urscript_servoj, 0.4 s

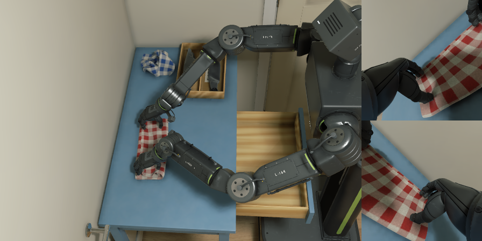R joints 86 14 -122 57 -115 35 -114, 692 -96 809, 3 0 -100, 100 5 3, 52, tips 13 7 105, 18 72 106, 4 72 105, -11 72 102, -23 74 92. L joints 56 15 -59 62 25 -62 46, 680 95 809, 3 0 -100, -100 -3 -3, 52, tips 13 -7 105, 18 -72 106, 4 -72 105, -11 -72 102, -23 -76 92. Torso joints 695. Base. Camera 392 884 2154, 11 -60 -79, -99 -8 -8
servoj([1.5070, 0.2366, -2.1329, 0.9953, -2.0070, 0.6147, -1.9829]) # right
rq_move(90) # right
set_thumb([0.013, 0.007, 0.105]) # right
set_index([0.018, 0.072, 0.106]) # right
set_middle([0.004, 0.072, 0.105]) # right
set_ring([-0.011, 0.072, 0.102]) # right
set_little([-0.023, 0.074, 0.092]) # right
servoj([0.9772, 0.2583, -1.0289, 1.0814, 0.4322, -1.0781, 0.8006]) # left
rq_move(89) # left
set_thumb([0.013, -0.007, 0.105]) # left
set_index([0.018, -0.072, 0.106]) # left
set_middle([0.004, -0.072, 0.105]) # left
set_ring([-0.011, -0.072, 0.102]) # left
set_little([-0.023, -0.076, 0.092]) # left
set_torso([0.695])
set_base([0.000, 0.000, 0.0000])

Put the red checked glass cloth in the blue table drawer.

servoj([1.4457, 0.2213, -2.1000, 0.9361, -2.0399, 0.6003, -1.9981]) # right
rq_move(89) # right
set_thumb([0.013, 0.008, 0.105]) # right
servoj([0.9588, 0.2363, -1.0350, 1.0270, 0.4123, -1.0275, 0.8033]) # left
rq_move(88) # left
set_index([0.018, -0.071, 0.106]) # left
set_little([-0.023, -0.075, 0.092]) # left
